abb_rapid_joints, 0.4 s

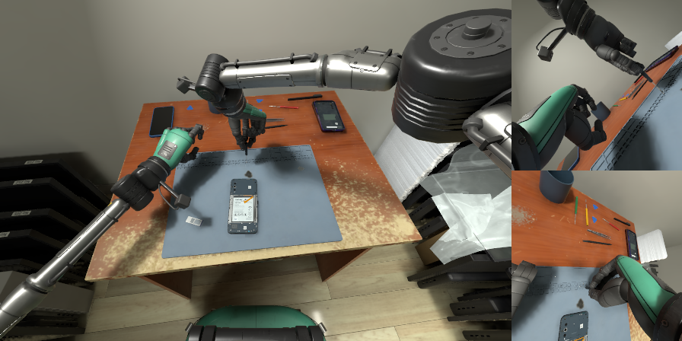R joints 103 0 -110 67 77 -84 95, 556 30 840, -26 -4 -97, 85 -49 -20, 0, tips 15 36 125, 21 49 123, 4 52 123, -9 33 67, -19 34 62. L joints 9 39 -22 106 -18 -4 46, 574 161 824, 74 -24 -63, -53 37 -76, 11, tips 17 -29 106, 18 -65 108, 7 -44 74, -10 -40 66, -21 -39 60. Torso joints 217. Base. Head 0 44. Camera 148 0 1258, 60 0 -80, 0 -100 0
T_ROB_R: MoveAbsJ [102.8,0.5,-110.1,67.3,76.9,-84.0,95.2], vmax, fine, tool0;
T_ROB_R: g_MoveTo 0.0;
T_ROB_R: Set_thumb [15.5,36.5,124.7];
T_ROB_R: Set_index [21.0,48.8,122.7];
T_ROB_R: Set_middle [4.2,51.8,123.0];
T_ROB_R: Set_ring [-8.7,32.8,67.2];
T_ROB_R: Set_little [-19.5,33.8,62.2];
T_ROB_L: MoveAbsJ [9.0,38.9,-22.3,106.3,-18.5,-3.6,45.8], vmax, fine, tool0;
T_ROB_L: g_MoveTo 10.6;
T_ROB_L: Set_thumb [17.4,-28.6,106.3];
T_ROB_L: Set_index [17.8,-64.8,107.8];
T_ROB_L: Set_middle [6.5,-43.6,74.0];
T_ROB_L: Set_ring [-9.6,-40.0,65.9];
T_ROB_L: Set_little [-20.9,-39.2,59.7];
Set_torso [216.9];
Set_base [0.0,0.0,0.0];
Set_head [0.1,43.9];

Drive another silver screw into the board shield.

T_ROB_R: MoveAbsJ [103.5,0.8,-109.5,67.7,77.1,-84.8,95.0], vmax, fine, tool0;
T_ROB_R: Set_thumb [14.9,40.7,123.5];
T_ROB_R: Set_index [20.9,47.5,121.7];
T_ROB_R: Set_middle [4.4,50.0,122.5];
T_ROB_R: Set_ring [-8.8,32.0,67.8];
T_ROB_R: Set_little [-19.0,33.4,62.5];
T_ROB_L: g_MoveTo 11.1;
T_ROB_L: Set_thumb [17.3,-28.0,106.5];
T_ROB_L: Set_index [18.0,-64.7,107.8];
T_ROB_L: Set_middle [6.5,-43.7,74.2];
T_ROB_L: Set_ring [-9.6,-40.0,65.8];
T_ROB_L: Set_little [-20.6,-39.3,59.8];
Set_base [0.0,0.1,0.0];
Set_head [0.2,43.9];
